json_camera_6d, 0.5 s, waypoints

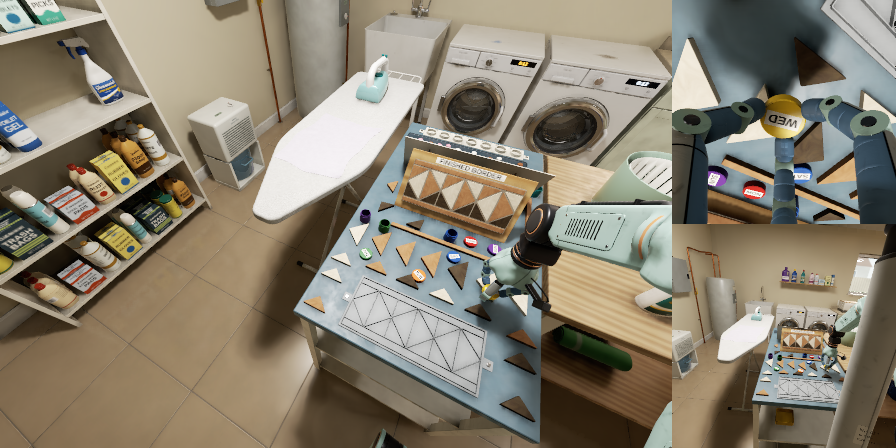R 394 166 653, 0 63 77, -92 -29 24, 32, tips 0 -26 146, 21 13 146, -18 11 145. Base. Camera 665, 0 -64 -77
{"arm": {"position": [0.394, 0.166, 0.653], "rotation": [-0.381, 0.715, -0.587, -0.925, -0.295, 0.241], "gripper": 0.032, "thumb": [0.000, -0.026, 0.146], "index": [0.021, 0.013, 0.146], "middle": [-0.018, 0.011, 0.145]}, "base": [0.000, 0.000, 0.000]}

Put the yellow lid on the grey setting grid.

{"arm": {"position": [0.268, 0.217, 0.609], "rotation": [-0.288, 0.733, -0.617, -0.958, -0.223, 0.182], "gripper": 0.017, "thumb": [0.000, 0.003, 0.131], "index": [-0.012, -0.009, 0.121], "middle": [0.012, -0.006, 0.124]}, "base": [0.000, 0.000, 0.000]}
